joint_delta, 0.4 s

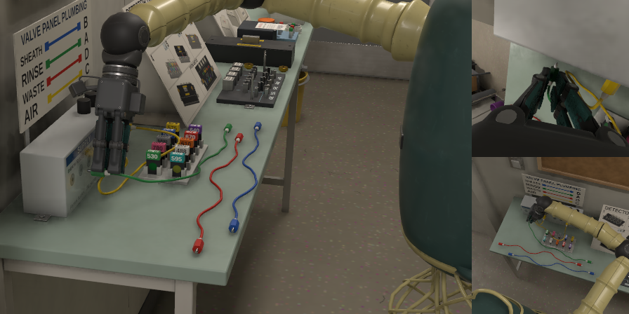R joints 99 24 83 100 105 60 -107, 711 154 75, 1 45 -89, 1 -89 -45, 13. Torso joints 539. Camera 295 1387 628, 14 -91 -38, -99 -17 4

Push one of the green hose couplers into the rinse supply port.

R499495502484505504489487
